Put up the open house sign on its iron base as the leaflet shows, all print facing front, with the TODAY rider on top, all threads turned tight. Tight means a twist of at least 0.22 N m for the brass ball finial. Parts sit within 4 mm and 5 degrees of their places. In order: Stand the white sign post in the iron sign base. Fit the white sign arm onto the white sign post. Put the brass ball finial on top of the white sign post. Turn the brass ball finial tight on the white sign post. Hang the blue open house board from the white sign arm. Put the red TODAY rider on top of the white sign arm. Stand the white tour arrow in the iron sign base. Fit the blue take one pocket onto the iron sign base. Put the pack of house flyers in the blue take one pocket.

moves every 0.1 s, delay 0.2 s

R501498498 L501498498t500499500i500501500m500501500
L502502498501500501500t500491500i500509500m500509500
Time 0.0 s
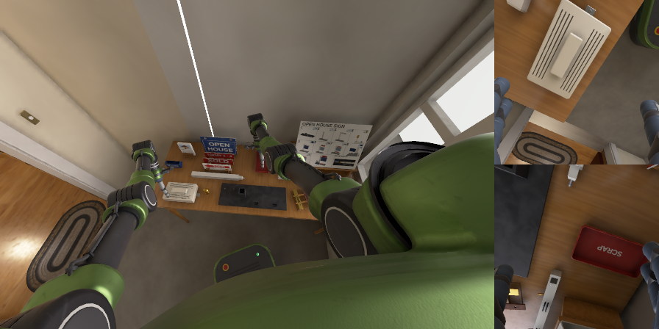C558 R522707397500600500466500594126t500425646i512574647m488574647e536621334 L392707351500600500534500406126t500575645i512426647m488426647e419620293

L504506499503500501500t500488500i500512500m500512500
L508514499506500503500t500489500i500511500m500511500
L513520499509500504500t500489500i500511500m500511500
L519524497511501506500t500489500i500511500m500511500
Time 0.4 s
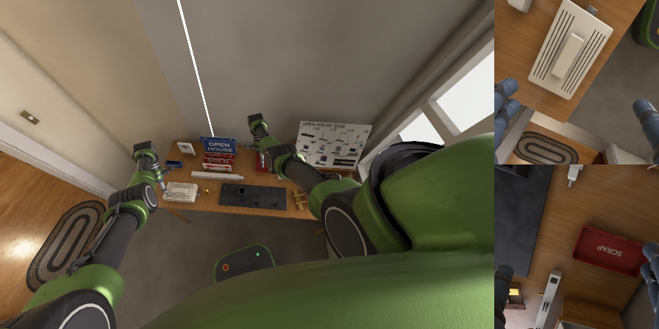C558 R522707397500600500466500594126t500425646i512574647m488574647e536621334 L393709351499600503534503406109t500564646i512438647m488438647e421622292

L523524495511501506500t500489500i500511500m500511500
L526520490511500506500t500489500i500511500m500511500
L528514487511500506500t500489500i500511500m500511500
L530509482510500506500t500489500i500511500m500511500
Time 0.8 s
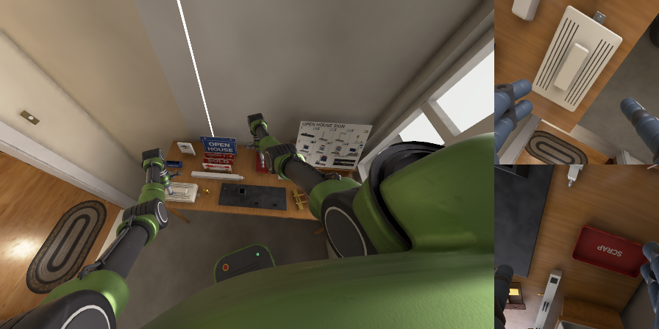C558 R522707397500600500466500594126t500425646i512574647m488574647e536621334 L400717351492599515533516407084t500551646i512450647m488450647e429635281

L531504479510500506500t500489500i500511500m500511500
L531502477510500505500t500489500i500512500m500512500
L530500478509500504500t500496499i500503499m500503499
L525499481507500504500t500486497i500511498m500511498
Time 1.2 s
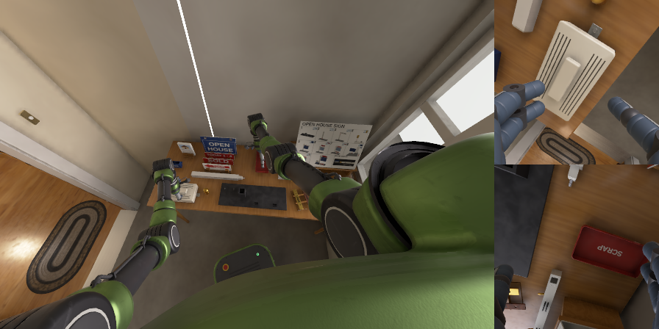C558 R522707397500600500466500594126t500425646i512574647m488574647e536621334 L410720345485595526531530410057t500538646i512463647m488463647e438646264

R500499498 L519499485505501503500t500496499i500503499m500503499
L512499490t500488498i500510499m500510499
L506499494502500501500t500503501i500499501m500499501
L502499498501500500500
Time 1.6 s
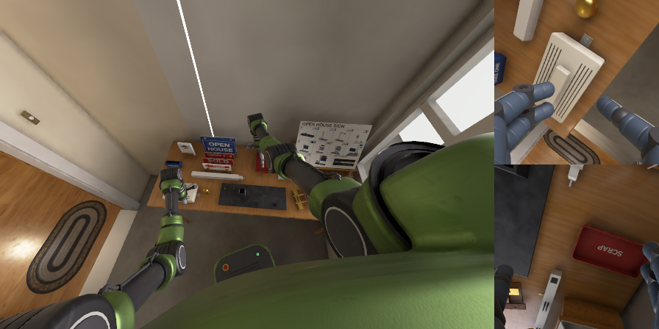C558 R522707397500600500466500594126t500425646i512574647m488574647e535620335 L417720340482593533529537412041t500528644i512471646m488471646e443651254

hold
hold
hold
hold
hold
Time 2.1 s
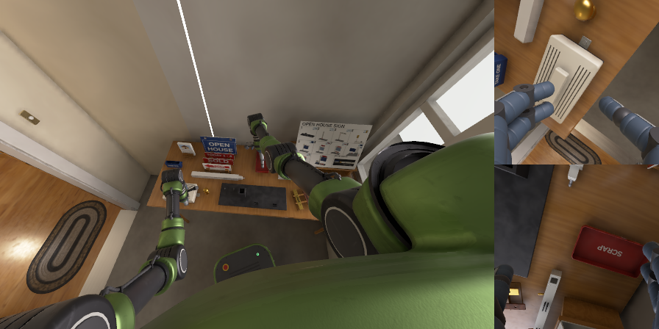C558 R522707397500600500466500594126t500425646i512574647m488574647e536621335 L418719340482592533529537412046t500532645i512469647m488469647e443651253

L500499498
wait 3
B501501499
B507505490
B516511476
B527518461
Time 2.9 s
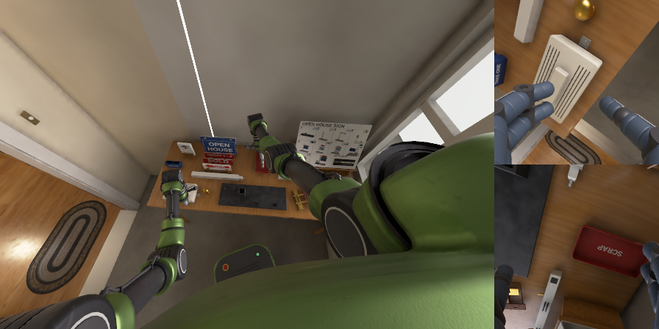C558 R521707397500600500466500594126t500425646i512574647m488574647e535621336 L417719340482592533529538412046t500532645i512469647m488469647e442651253

B537524448
B544528438
B548529433
B548529433
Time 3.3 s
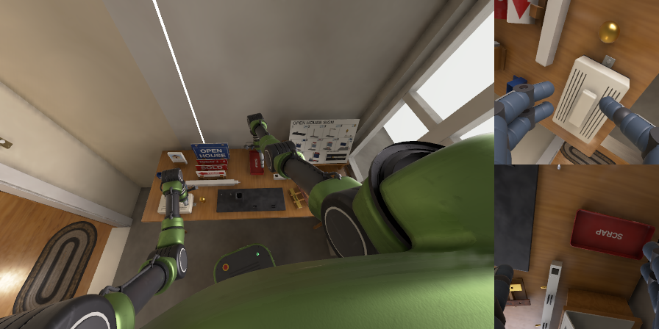C558 R521707398500600500466500594126t500425646i512574647m488574647e535620336 L417719340482592534529538412046t500532645i512469647m488469647e442651254

B546528436
B540525442
B533521452
B523515466
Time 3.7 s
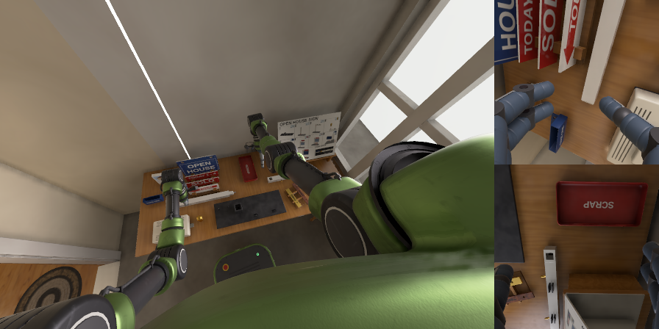C558 R522707397500600500466500594126t500425646i512574647m488574647e537621334 L418720339482593533529537412046t500532645i512469647m488469647e444651252

B512508482
hold
hold
hold
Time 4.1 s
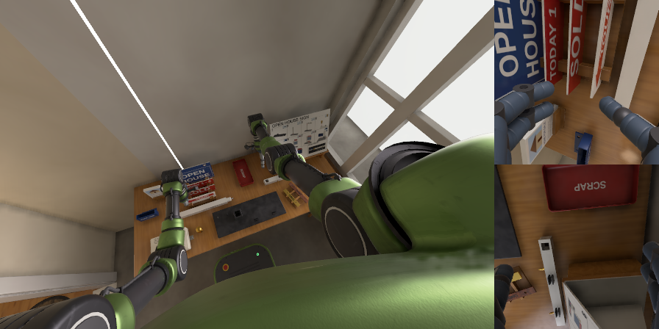C558 R522707396500600500466500594126t500425646i512574647m488574647e537621332 L418720338482593533529537412046t500532645i512469647m488469647e444651251

hold
hold
hold
hold
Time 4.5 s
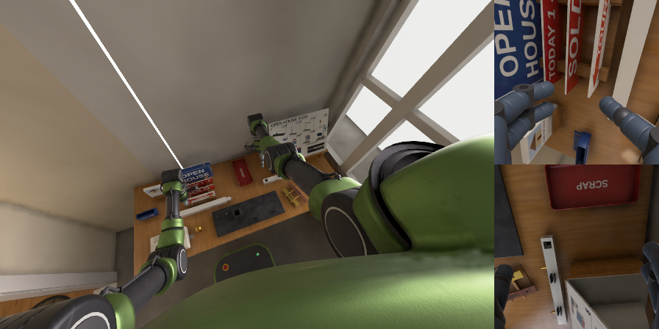C558 R521707397500600500466500594126t500425646i512574647m488574647e535620335 L417719340482592533529538412046t500532645i512469647m488469647e442651253

hold
hold
hold
hold
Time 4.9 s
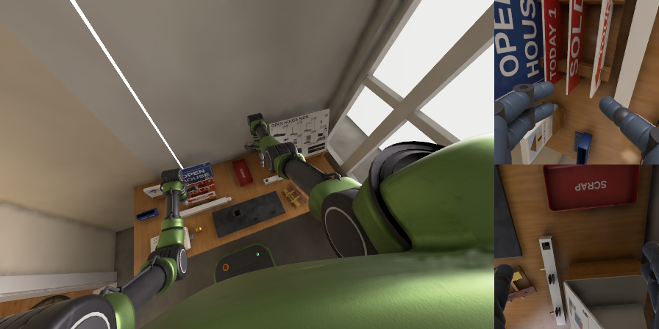C558 R522707397500600500466500594126t500425646i512574647m488574647e536621334 L418719339482593533529537412046t500532645i512469647m488469647e443651252

hold
hold
R500501498e499499502 L500502499
R500508498e499506502 L500508498e500509502
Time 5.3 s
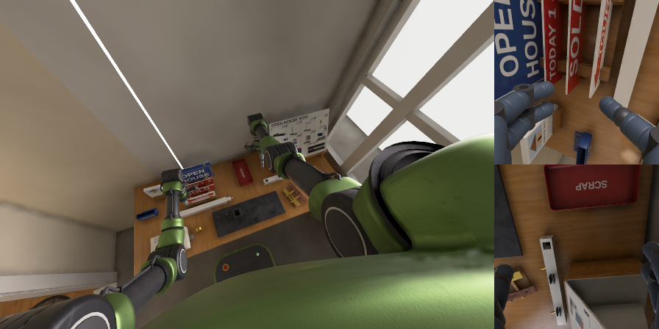C558 R522707397500600500466500594126t500425646i512574647m488574647e536620335 L418719340482592533529537412046t500532645i512469647m488469647e443651253

R501517497e499515502 L500517498e500518502
R501524498e499520504 L500525499e499524502
R500526499e499523503 L500527499e499526503
R500522499e499523502 L500524500e500525502
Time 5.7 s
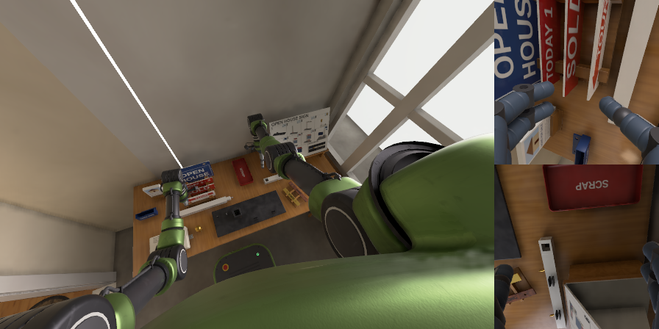C558 R522707397500600500466500594126t500425646i512574647m488574647e535620335 L417720340482592533529537412046t500532645i512469647m488469647e443651253

R500514498e500516501 L500515499e500517502
hold
hold
hold
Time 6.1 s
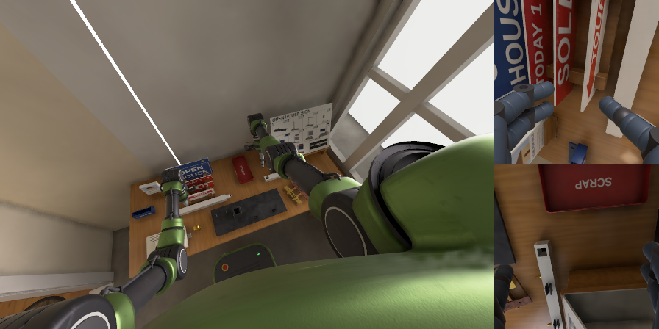C558 R522707397500600500466500594126t500425646i512574647m488574647e536621334 L418719339482593533529537412046t500532645i512469647m488469647e443651252

hold
hold
L505502498500500501500
L511504496499500502500
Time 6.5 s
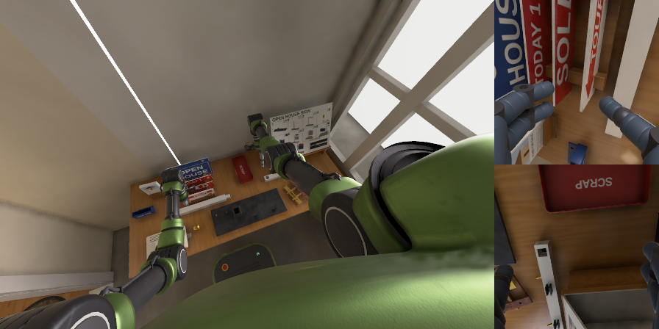C558 R522707397500600500466500594126t500425646i512574647m488574647e536621335 L417719340482592533529537412046t500532645i512469647m488469647e443651253

L521508492498500504500
L529511489498500506500
L537517487497500508500
L540521487497500510500
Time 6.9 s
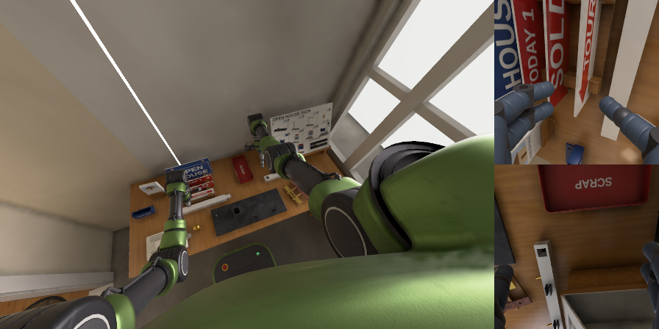C558 R522707397500600500466500594126t500425646i512574647m488574647e536621335 L423722338478592532528537411046t500532645i512469647m488469647e445652251

L538523490497500509500
L532521494497500508500
L523517497498500506500
L515513499
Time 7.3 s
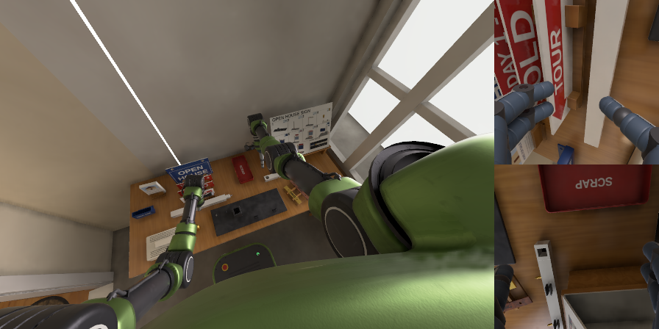C558 R522707397500600500466500594126t500425646i512574647m488574647e535621335 L435729334468590528524536410046t500532645i512469647m488469647e449652250

R500499498 L507508499499500502500
L503503499
L501500499500500500500
hold
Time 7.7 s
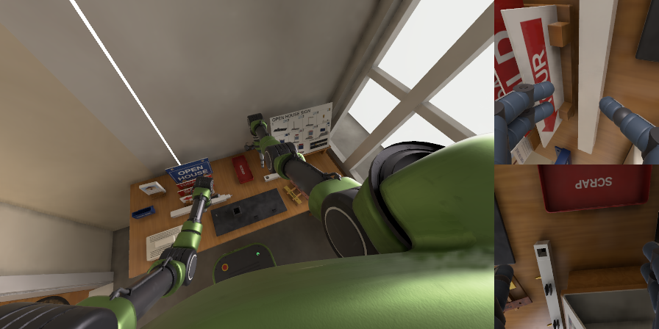C558 R522707397500600500466500594126t500425646i512574647m488574647e535621335 L439733334464590527523536409046t500532645i512469647m488469647e451651252

hold
L499503499
L498507499
L497513499
L496518499
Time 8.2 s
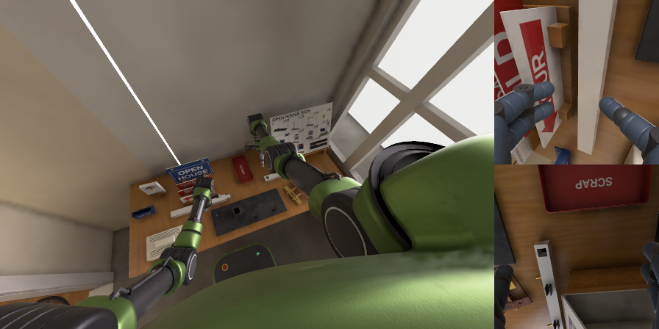C558 R522707397500600500466500594126t500425646i512574647m488574647e535621335 L439733334465590527523536410046t500532645i512469647m488469647e451651252

L495523498
L495525498
L495524497
L495520497
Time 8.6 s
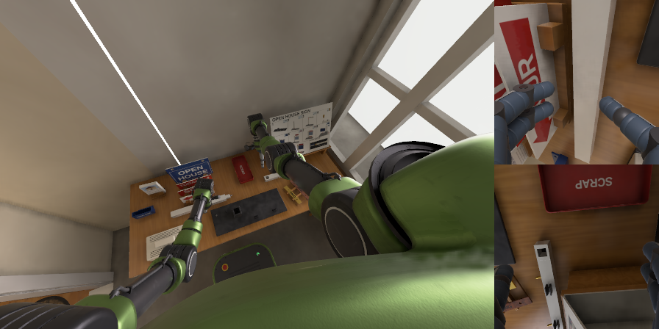C558 R522707397500600500466500594126t500425646i512574647m488574647e535621335 L438740334465590527523536409046t500532645i512469647m488469647e450650255

L496514497
L497510498
hold
hold
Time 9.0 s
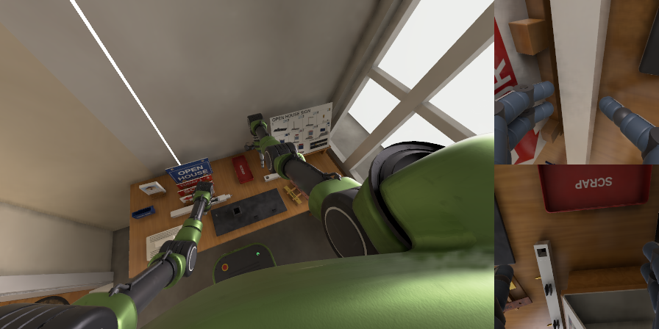C558 R522707397500600500466500594126t500425646i512574647m488574647e535621335 L436747333465590527523536410046t500532645i512469647m488469647e450650258

hold
Lt500497501i500504500m500504500
Lt500496501i500505500m500505500
Li500505500m500505500
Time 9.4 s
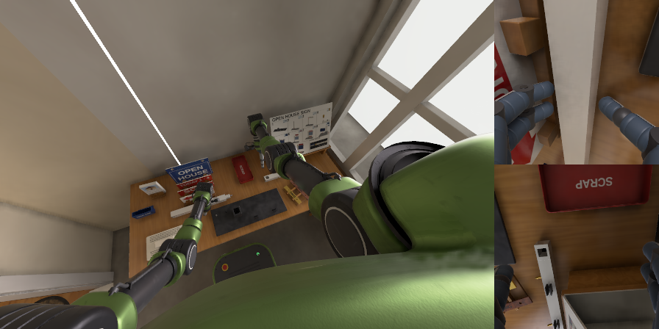C558 R522707397500600500466500594126t500425646i512574647m488574647e535620335 L436747334465590527523536409044t500531645i512470647m488470647e450649259

Lt500495500i500505500m500505500
L500500499t500495500i500505500m500505500
Lt500495500i500505500m500505500
Lt500496499i500503499m500503499
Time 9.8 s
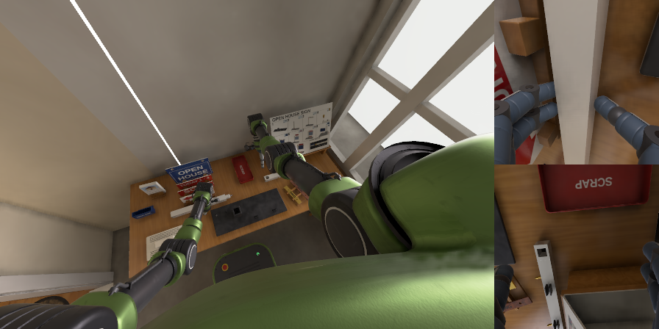C558 R522707397500600500466500594126t500425646i512574647m488574647e535621335 L436748334465590527523536409033t500525646i512475647m488475647e450649259

Lt500486495i500511497m500511497
Lt500476490i500519493m500519493
Lt500474488i500522492m500522492
Lt500475489i500522492m500522492
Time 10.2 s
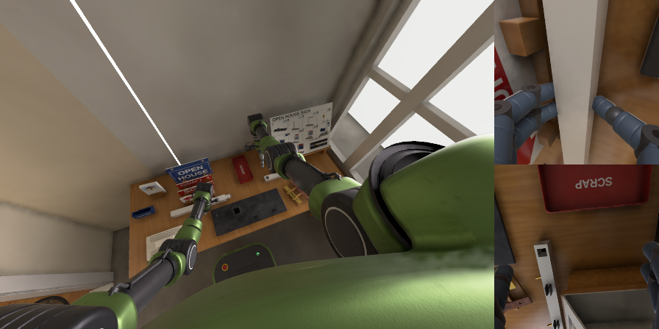C558 R522707397500600500466500594126t500425646i512574647m488574647e535621335 L436748333465590527523536410029t500522645i512477646m488477646e450649258

L501497499
L502495498
L504489496
L506484495
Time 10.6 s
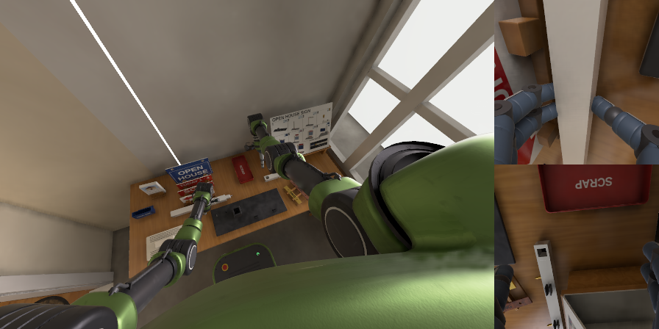C558 R522707397500600500466500594126t500425646i512574647m488574647e535621335 L436747333465590527523536409028t500522644i512477646m488477646e450649258

L507479493
L508477492
L507480493
L506484494
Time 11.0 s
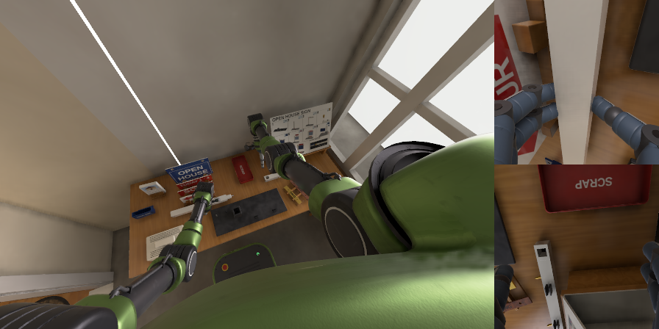C558 R522707397500600500466500594126t500425646i512574647m488574647e535621335 L439741332465590527523536410027t500522644i512478646m488477646e450651252

hold
hold
hold
hold
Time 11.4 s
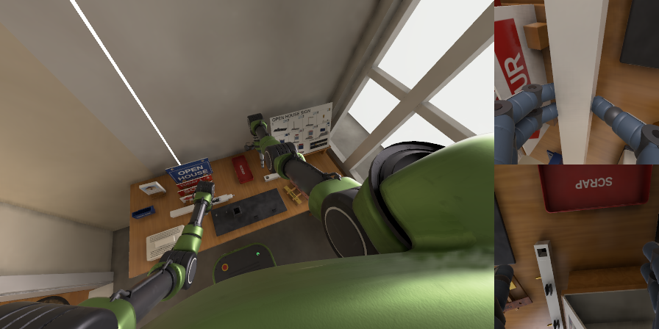C558 R522707397500600500466500594126t500425646i512574647m488574647e535621335 L440738330465590527523536409027t500522644i512478646m488477646e451652250

R501499500502501501500t500508500i500492500m500492500 L503494499501500497500
R502500501504502503500t500512500i500488500m500488500 L506490499502500494500
R505502503507503506500t500511500i500489500m500489500 L512481498503500490500
R507503505509504509500t500510499i500490499m500490499 L518474496505500485500
R509502506512506512500t500511500i500489500m500489500 L525464495507499479500
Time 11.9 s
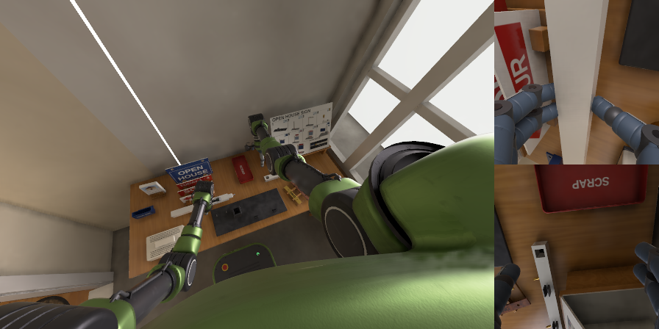C558 R522707398497600503468496595109t500436646i512563647m488563647e537624332 L442735330470591528525536410027t500522644i512478646m488478646e450653247

R511500505514507515500t500511500i500489500m500489500 L529457494508500474500
R512497501516508517500t500512500i500488500m500488500 L532452493510500471500
R513494497516508519500t500511500i500489500m500489500 L533450491511500470500
R514489491515508521500t500511500i500489500m500489500 L534449490512500469500
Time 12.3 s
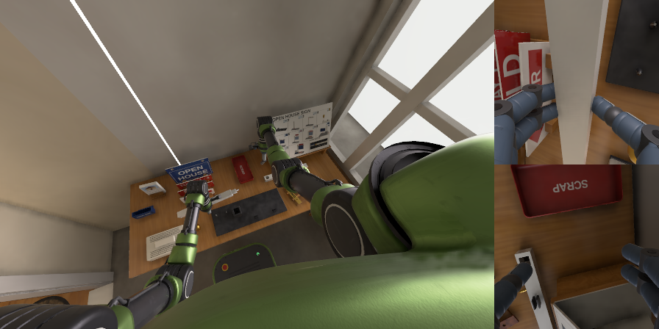C558 R525708400482597519477477595084t500449646i512550647m488550647e544634322 L452722329495593536535536413027t500522644i512478646m488478646e449654238

R515485485515509522500t500511500i500488500m500488500 L533449490512501468500
R518481478514510523500t500512500i500488500m500488500 L533449489512501468500
R522480472512512523500t500504499i500497499m500497499 L533450489511501467500
R529483468508516521500t500513497i500490498m500490498 L533452488511502467500
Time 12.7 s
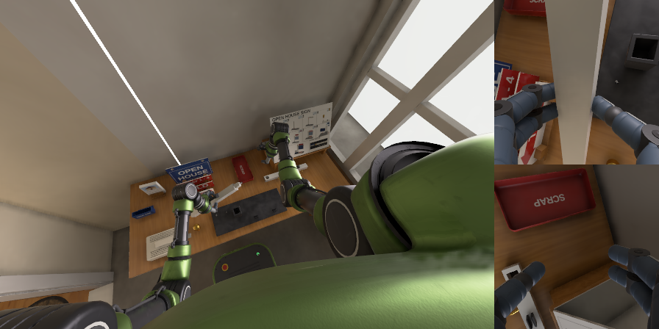C558 R530704397462585538496458590056t500462646i512536647m488536647e552645305 L464705326528583549548532418027t500522644i512478646m488478646e449655227

R535489466504519517500t500503500i500497500m500497500 L532454489511502466500
R542500469499522511500t500511498i500491499m500491499 L532459489511503466500
R547510474495523505500t500498501i500501501m500501501 L532464490510503466500
R551518479492522501500t500497501 L529474491510503469500
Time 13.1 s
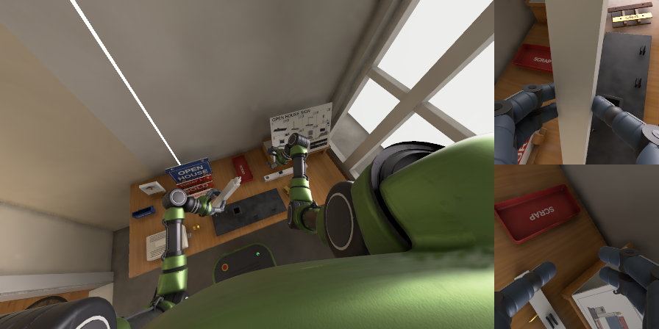C558 R541699387455573552523454585042t500471645i512529646m488529646e556652288 L476689323557559557556522420027t500522644i512478646m488478646e450655221

R554522483490521498500 L525485492508502473500
R556523486490519498500 L519496494506501480500
R557522486490518497500 L513503495504501486500
R558520485491518497500 L508507497503500492500
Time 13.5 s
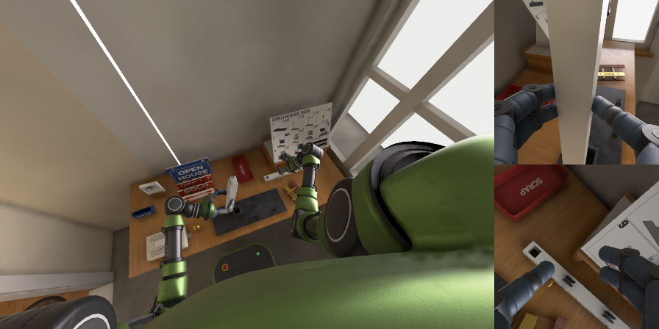C558 R559706381469578554545462581045t500468645i512531647m488531647e559653283 L486682321574532559560511420027t500522644i512478646m488478646e451654218

R557518483492518497500 L504508498
R552515483494517498500
R546512483495515498500
R534508485497511498500 L499500499500501500500
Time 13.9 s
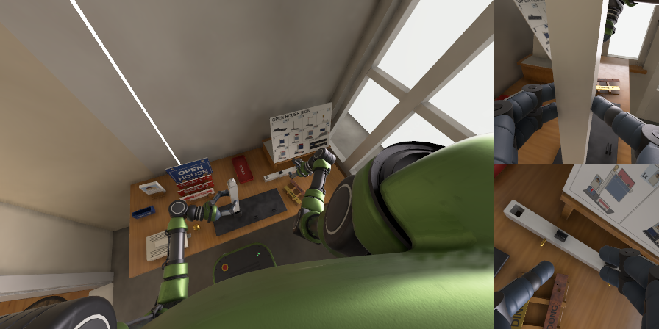C558 R579713376481584551560468574046t500468646i512531647m488531647e562652283 L488684320576525560560508421027t500522644i512478646m488478646e451654217

R524505489498508498500
R513502493499505498500
hold
hold
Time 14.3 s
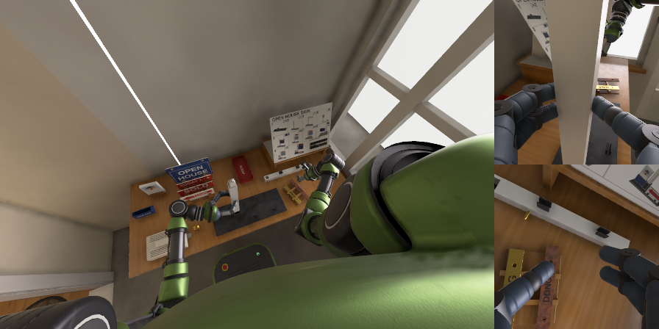C558 R588716373488586550567469568046t500468646i512531647m488531647e563653283 L487684321576525559560508420027t500522644i512478646m488478646e451654218

hold
L500499498
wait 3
R499498498
hold
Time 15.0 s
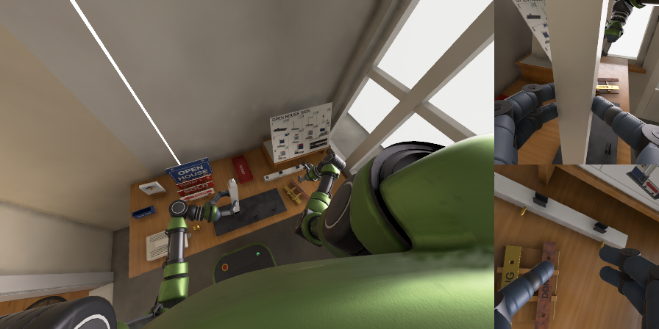C558 R589716372490586550567469567046t500468646i512531647m488531647e563653282 L488684320576525559559508420027t500522644i512478646m488478646e451654218

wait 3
L499501498
L499504498500501499500
L500506498
L500506498500501499500
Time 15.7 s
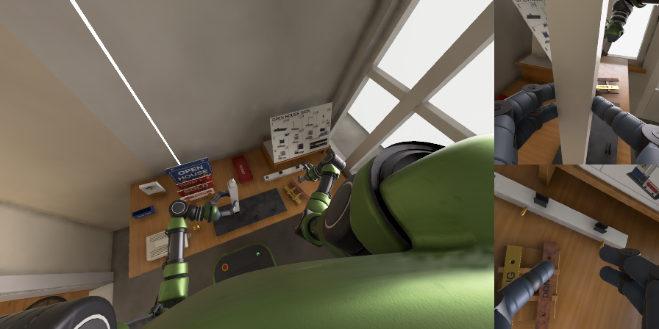C558 R589716372490586550567469567046t500468646i512531647m488531647e563653282 L488685320577525559559508420027t500522644i512478646m488478646e451654218

L500506498
L499506498
L499506498t500476491i500522492m500522492
L499506499
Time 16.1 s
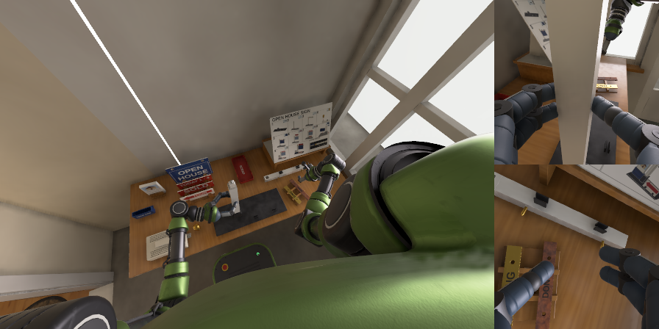C558 R589716372490586550567469567046t500468646i512531647m488531647e563653282 L488687320577525558559507419027t500522644i512478646m488478646e451654219

L500507499
L500507499
L500506498
L500507498
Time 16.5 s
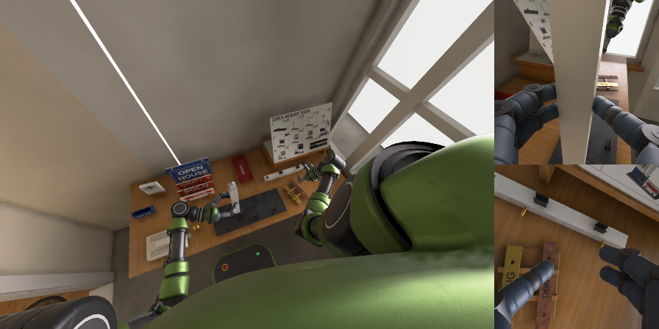C558 R589716372490586550567469567046t500468646i512531647m488531647e563653282 L488690320577524558559507419027t500523645i512479646m488479646e450654219

L499507499
L499507499
L499507499
L500507499
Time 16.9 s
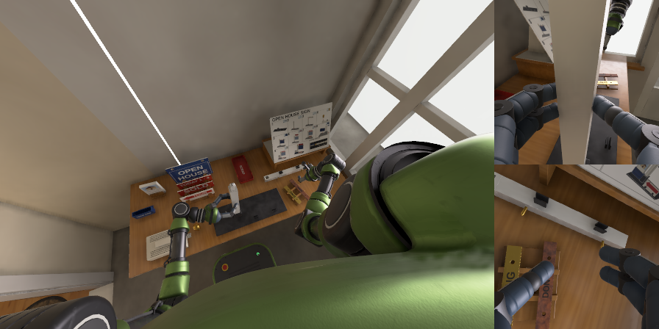C558 R589716372490586550567469567046t500468646i512531647m488531647e563653282 L488692320577525558559507419027t500523645i512479646m488479646e450655220

L500507499
L500506499
L500506498
L500507498
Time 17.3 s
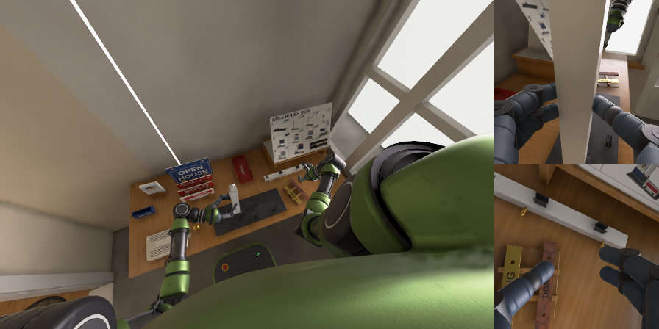C558 R589716372490586550567469567046t500468646i512531647m488531647e563653282 L488695320577525558559507419027t500523645i512479646m488479646e450655221

L499507499
L499507499
L499507499
L500507499
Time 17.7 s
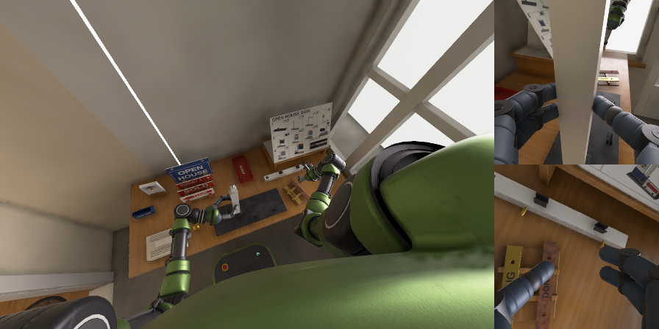C558 R589716372490586550567469567046t500468646i512531647m488531647e563653282 L488697320577525558558507419027t500523645i512479646m488479646e450655221

L500507499
L500507498
L500506498
L500506498
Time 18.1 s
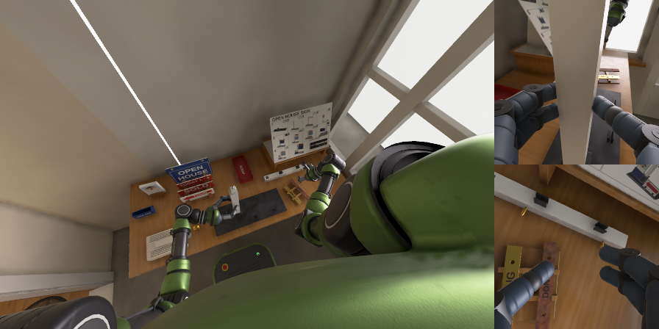C558 R589716372490586550567469567046t500468646i512531647m488531647e563653282 L488700320577525558558507419027t500523645i512479646m488478646e450655222

L500507498
L500507499
L499507499
L499507499
